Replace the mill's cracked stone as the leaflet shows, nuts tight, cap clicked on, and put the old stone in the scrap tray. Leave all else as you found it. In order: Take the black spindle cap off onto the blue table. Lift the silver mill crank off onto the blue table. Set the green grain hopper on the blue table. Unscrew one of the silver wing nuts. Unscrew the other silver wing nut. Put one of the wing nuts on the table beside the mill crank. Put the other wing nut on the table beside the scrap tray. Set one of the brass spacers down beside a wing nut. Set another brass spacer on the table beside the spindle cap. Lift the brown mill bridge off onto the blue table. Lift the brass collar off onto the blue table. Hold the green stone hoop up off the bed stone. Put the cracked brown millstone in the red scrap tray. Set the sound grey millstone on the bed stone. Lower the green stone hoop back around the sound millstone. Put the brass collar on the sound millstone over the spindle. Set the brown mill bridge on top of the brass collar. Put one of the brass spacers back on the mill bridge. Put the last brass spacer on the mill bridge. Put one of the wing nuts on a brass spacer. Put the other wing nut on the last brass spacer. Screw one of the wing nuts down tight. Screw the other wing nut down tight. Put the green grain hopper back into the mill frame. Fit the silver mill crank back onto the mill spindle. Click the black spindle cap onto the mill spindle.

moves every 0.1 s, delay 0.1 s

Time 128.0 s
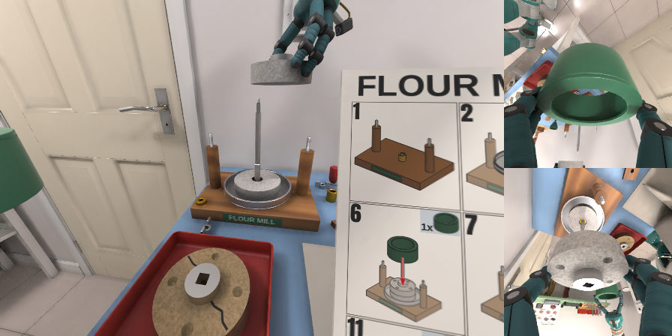C524 R511488337455588482538500408101t500441646i512558647m488559647e587438294 L428512278537587532434500575125t500574645i512432647m488431647e371447195 E486524

R487507501500496501500e487504506
R497507500
R501506500501500500500
R501501500
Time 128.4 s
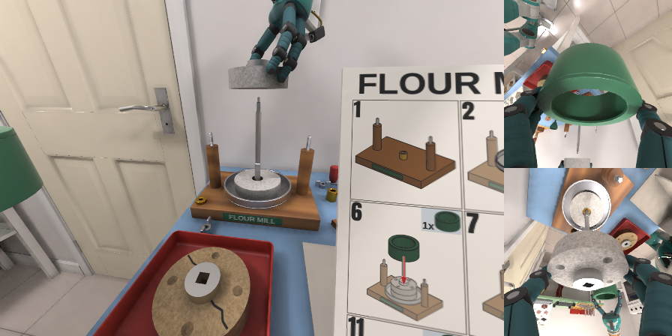C524 R505492338456587479543500410101t500441646i512558647m488559647e583440295 L428512278537587532434500575125t500574645i512432647m488431647e371447195 E486524

R501499499
hold
R501498500
hold
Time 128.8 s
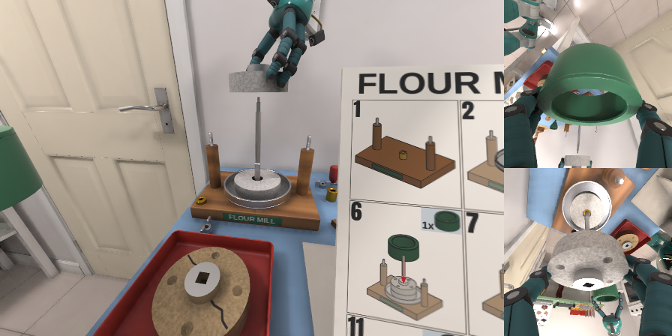C524 R505492338456587480542501409101t500441646i512558647m488559647e583440295 L428512278537587532434500575125t500574645i512432647m488431647e371447195 E486524

R500498500
R500500499499499500500
R501504499499498501500
R501512500
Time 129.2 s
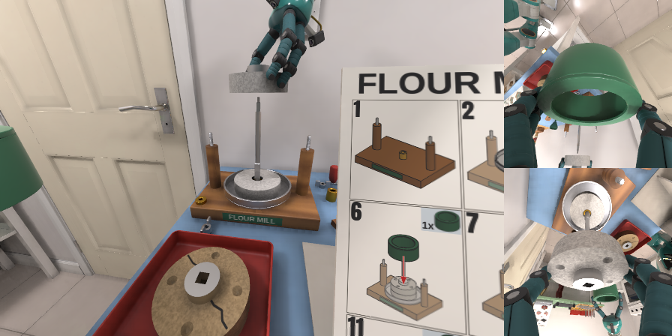C524 R505493338456587479543500410101t500441646i512558647m488559647e583441296 L428512278537587532434500575125t500574645i512432647m488431647e371447195 E486524

R501518500
R500517499
R501512499
R501506500
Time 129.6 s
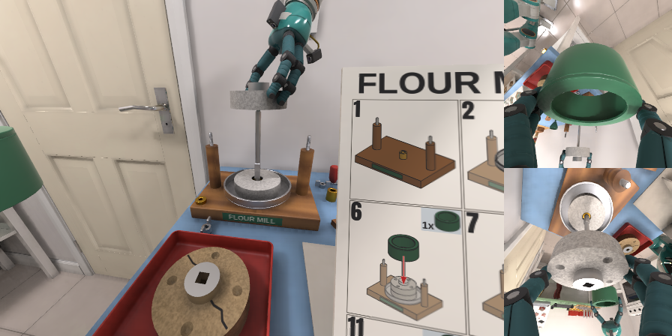C524 R505501338455587478544500410101t500441646i512558647m488559647e584444297 L428512278537587532434500575125t500574645i512432647m488431647e371447195 E486524

R501504500
hold
hold
hold
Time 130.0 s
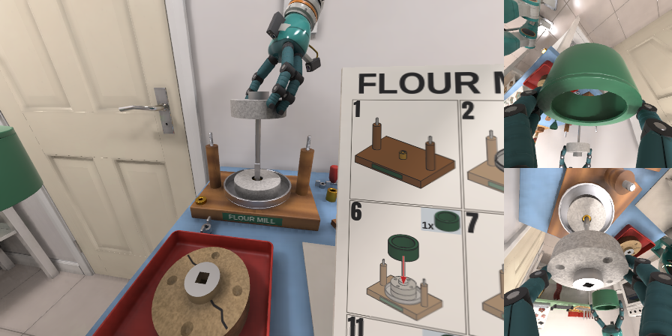C524 R506503338455587479544500410101t500441646i512558647m488559647e584445297 L428512278537587532434500575125t500574645i512432647m488431647e371447195 E486524

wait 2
R500502500501499500500
R500507500
R500515499
R500520499
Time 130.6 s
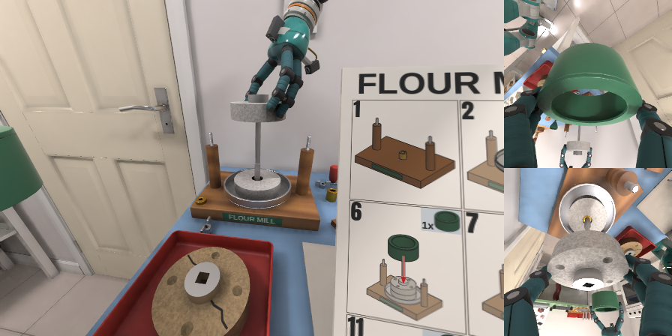C524 R505506338456587479545501411101t500441646i512558647m488559647e584447297 L428512278537587532434500575125t500574645i512432647m488431647e371447195 E486524

R501524499
R501523500501500500500
R501523500
R500523499
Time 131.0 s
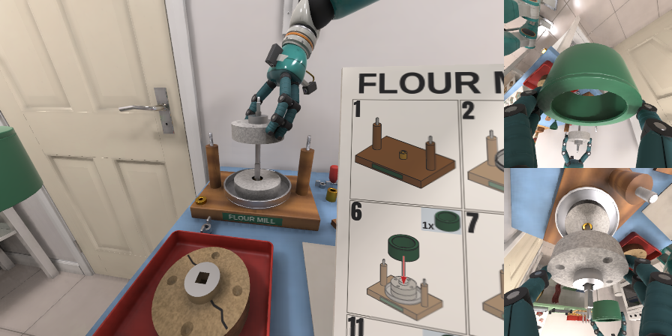C524 R505517338456587480545502411101t500441646i512558647m488559647e584452299 L428512278537587532434500575125t500574645i512432647m488431647e371447195 E486524

R501523500
R501521500
R501516500
R500510499
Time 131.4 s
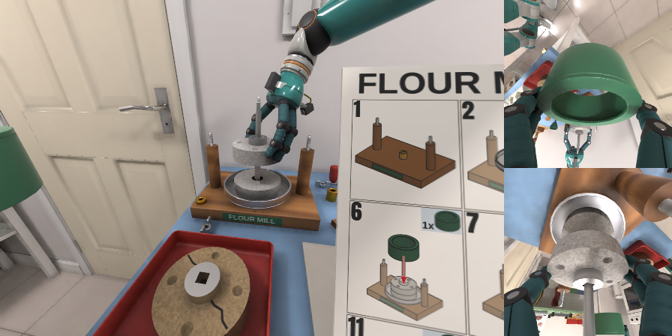C524 R506527338456587480545502411101t500441646i512558647m488559647e583457300 L428512278537587532434500575125t500574645i512432647m488431647e371447195 E486524

R500505500
R500503500e497500500
Re498499500
hold
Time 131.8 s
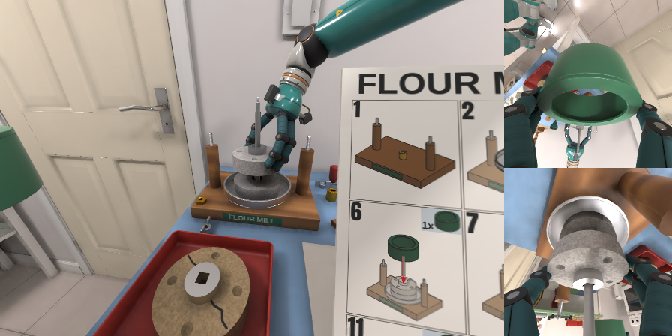C524 R505531338456587480545502411101t500441646i512558647m488559647e583458300 L428512278537587532434500575125t500574645i512432647m488431647e371447194 E486524

hold
hold
R501496500
hold
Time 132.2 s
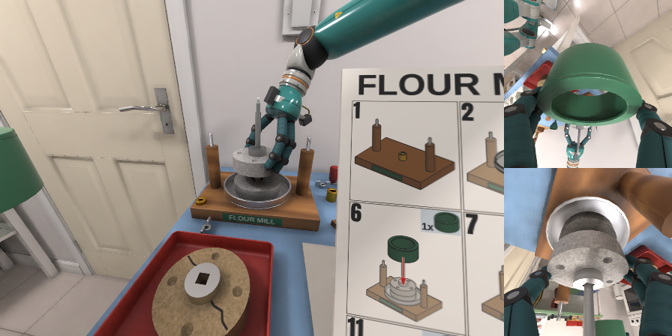C524 R505531338456587480545502410101t500441646i512558647m488559647e583458300 L428512278537587532434500575125t500574645i512432647m488431647e371447195 E486524

R501499499
R500503499499499500500
R501509499
R500513500
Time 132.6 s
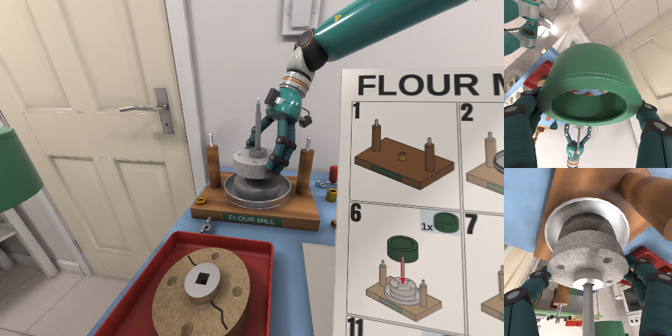C524 R505533338456587478545501411101t500441646i512558647m488559647e582460300 L428512278537587532434500575125t500574645i512432647m488431647e371447195 E486524

R500513500
R500509500
R501505500
R501502500t500538497i500468499m500467499
